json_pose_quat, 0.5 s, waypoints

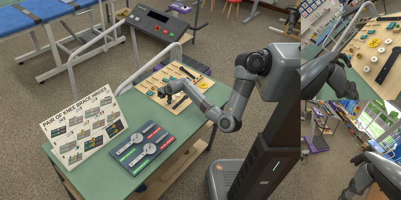R 472 -154 476, 0 -1 -100, 94 -34 0, 96, tips 17 -13 122, 29 106 123, 6 107 125, -18 107 121. L 258 572 94, 0 0 -100, -88 -48 0, 27, tips 17 -16 108, 27 -76 109, 6 -44 75, -13 -40 66. Base. Camera -823 680 1142, 72 -1 -70, -1 -100 0
{"right": {"position": [0.472, -0.154, 0.476], "rotation": [0.002, 0.820, 0.573, -0.004], "gripper": 0.096, "thumb": [0.017, -0.013, 0.122], "index": [0.029, 0.106, 0.123], "middle": [0.006, 0.107, 0.125], "ring": [-0.018, 0.107, 0.121]}, "left": {"position": [0.258, 0.572, 0.094], "rotation": [0.002, -0.860, 0.510, -0.001], "gripper": 0.027, "thumb": [0.017, -0.016, 0.108], "index": [0.027, -0.076, 0.109], "middle": [0.006, -0.044, 0.075], "ring": [-0.013, -0.040, 0.066]}, "base": [0.000, 0.000, 0.000]}

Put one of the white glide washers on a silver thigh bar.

{"right": {"position": [0.472, -0.154, 0.475], "rotation": [0.003, 0.820, 0.572, -0.004]}, "left": {"position": [0.306, 0.553, 0.038], "rotation": [0.006, -0.847, 0.532, 0.002], "thumb": [0.017, -0.017, 0.108], "middle": [0.006, -0.044, 0.074], "ring": [-0.013, -0.041, 0.066]}}
